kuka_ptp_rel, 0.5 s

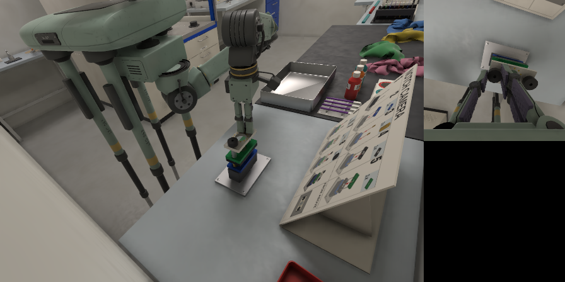R joints -55 107 56 127 55 105 -88, 521 -76 168, 0 0 -100, 10 -100 0, 26. Torso joints 612. Base. Camera 722 -529 532, -46 62 -64, 86 48 -16

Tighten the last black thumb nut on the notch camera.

PTP_REL {A1 0.30, A2 -0.24, A3 -0.32, A4 0.20, A5 0.20, A6 0.45, A7 63.57}
GRIP(21.5)
